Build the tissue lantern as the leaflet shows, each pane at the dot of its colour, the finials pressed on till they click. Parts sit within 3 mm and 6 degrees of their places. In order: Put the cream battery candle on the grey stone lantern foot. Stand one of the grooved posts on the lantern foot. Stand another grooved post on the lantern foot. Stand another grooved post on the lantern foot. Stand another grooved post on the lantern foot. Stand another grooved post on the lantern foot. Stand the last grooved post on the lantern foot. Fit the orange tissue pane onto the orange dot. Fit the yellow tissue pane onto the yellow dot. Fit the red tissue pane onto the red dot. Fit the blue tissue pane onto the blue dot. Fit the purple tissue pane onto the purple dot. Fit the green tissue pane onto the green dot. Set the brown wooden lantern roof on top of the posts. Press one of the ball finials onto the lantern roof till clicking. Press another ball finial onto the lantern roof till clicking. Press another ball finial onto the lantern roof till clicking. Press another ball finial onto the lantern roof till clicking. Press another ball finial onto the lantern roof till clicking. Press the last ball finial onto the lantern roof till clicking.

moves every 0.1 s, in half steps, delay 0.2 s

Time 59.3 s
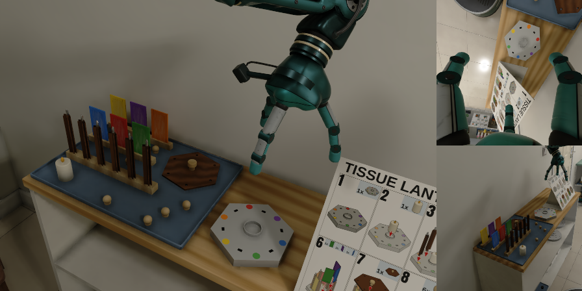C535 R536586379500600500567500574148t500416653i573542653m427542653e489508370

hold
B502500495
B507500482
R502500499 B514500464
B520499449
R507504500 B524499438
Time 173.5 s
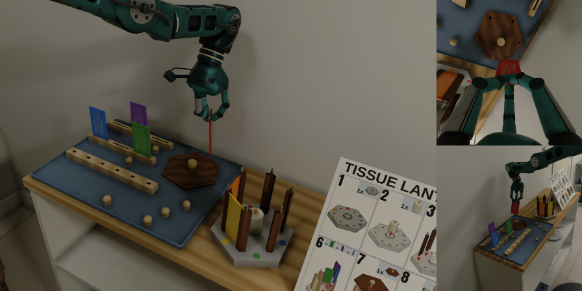C535 R507616451505598517538482591000t500494651i505503651m490506652e467540411

R562450428494416501500
R557446423496416499500
R551444420497416496500
R543444419495416489500
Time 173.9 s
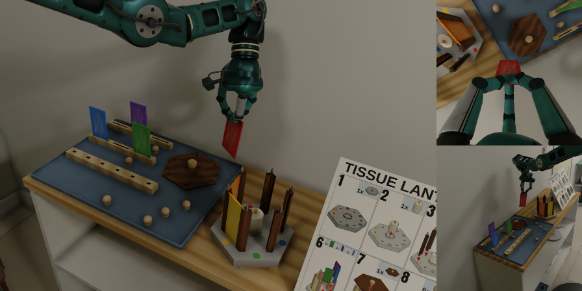C535 R522605435493599513476486596000t500494651i505503651m490506652e470546402

R535446422496420487500i465480462
R523460434494432485500
R515476450494444485500m532481466
R508498469495464489500m533481467
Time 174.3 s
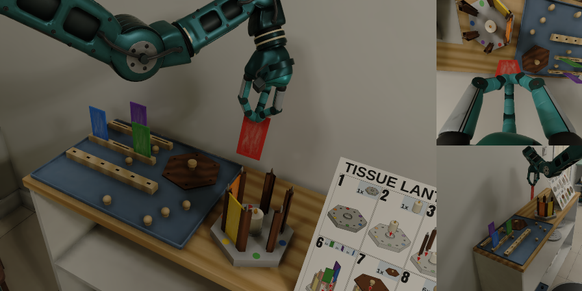C535 R530594419493600507430490571000t500494650i505503651m496502649e469555394

R504514484499482494500t500498502i500500501m497502503
R501514496498492498500t500501502i499499501m500500503
R500506500
Rt500504500m503498501
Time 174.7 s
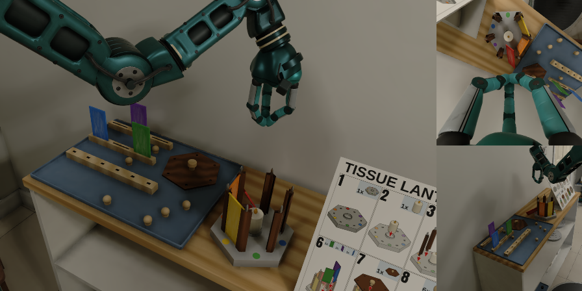C535 R532593411500600503412498548000t500494651i506503652m495503650e465562388

Rt500506497i492495496m506496497
hold
Rt500506497m505497497
Rm506497497
hold
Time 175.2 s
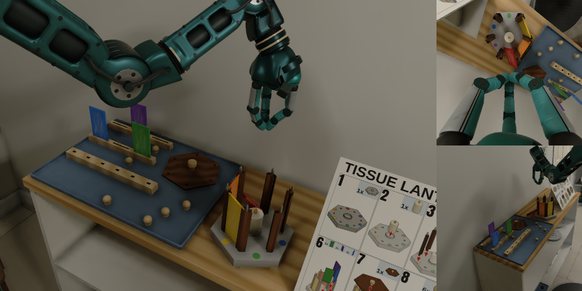C535 R532594411500600502412499547000t500493654i507504654m493504653e465562388

Rt500506497
hold
R500498500498500498500
R497496504483502494500i493496496m505497497
R495494507465502489500
R494492513457502488500t500505497
R494490513455504488500
R493492509457504488500
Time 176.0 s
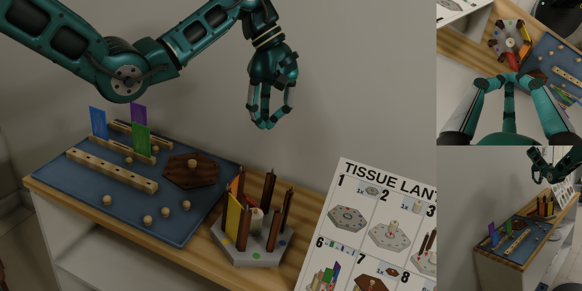C535 R532593411504599489412509547000t500493653i507504654m493504653e463561392

R496500503473502492500i494496496
R498508500
R500510498
R500510498
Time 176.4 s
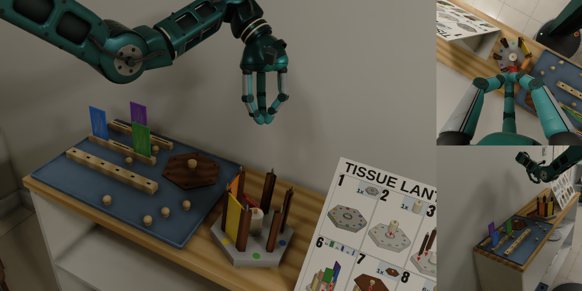C535 R531592413511592462415528544000t500492653i507504653m493504653e461557400

R500512500
R500512502
R500512502
R500512500
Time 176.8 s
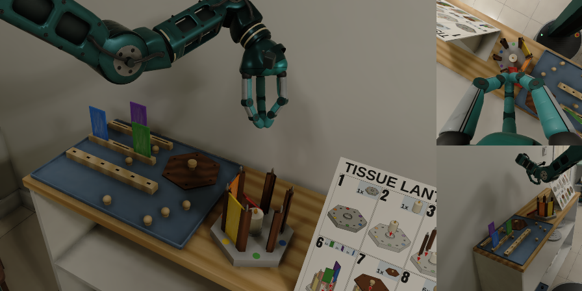C535 R531594413511592462415528544000t500492653i507504653m493504653e461558400

R500512498
R500510498t500504497i494497497
R498510500
R498512500
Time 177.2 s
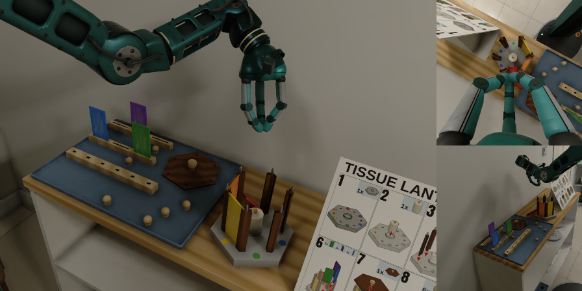C535 R531597413511592462415528544000t500492653i507504653m493504653e461558400

R500510500t500505498
Rm504498497
hold
hold
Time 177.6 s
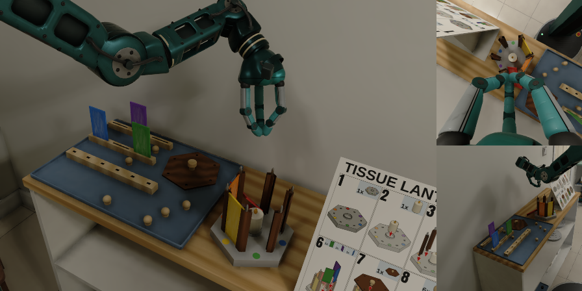C535 R531599413511592462415528544000t500492653i507504653m493504653e460558399

R500514500
R500532502
R498556500
R500572500
